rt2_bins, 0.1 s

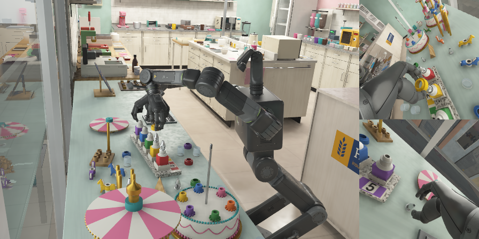R 590 -232 67, 0 1 -100, 97 23 0, 36, tips 15 21 125, 24 73 125, 6 72 126, -10 40 66, -21 39 59. L 520 160 180, 0 1 -100, 41 -91 -1, 31, tips 15 -22 124, 24 -69 125, 6 -69 125, -10 -43 56, -22 -42 51. Base. Camera 548 1541 724, -9 -93 -35, -100 8 5

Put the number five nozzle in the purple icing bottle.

0 128 128 128 128 128 128 159 128 128 128 128 128 128 128 128 128 128 128 128 128 128 128 128 128 127 128 128 129 210 128 128 128 128 128 128 128 128 128 128 128 128 128 128 128 128 128 128
